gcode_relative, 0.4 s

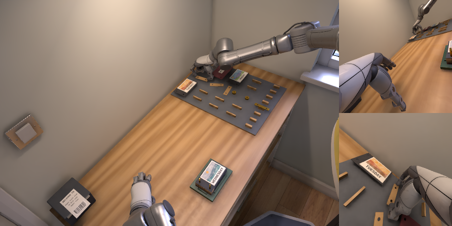R 605 -612 27, 0 0 -100, 98 -21 0, 38, tips 13 13 127, 16 87 127, 7 48 70, -10 45 62. L 610 85 67, 5 -33 -94, -53 79 -31, 104, tips 9 10 133, 25 -112 135, 6 -113 135, -11 -113 131. Base. Camera 342 416 956, 28 -60 -75, -94 -33 -9

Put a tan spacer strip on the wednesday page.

T1 G91 G1 X-0.2 Y0.4 Z8.1 A0.0 B0.0 C0.0 S22.2
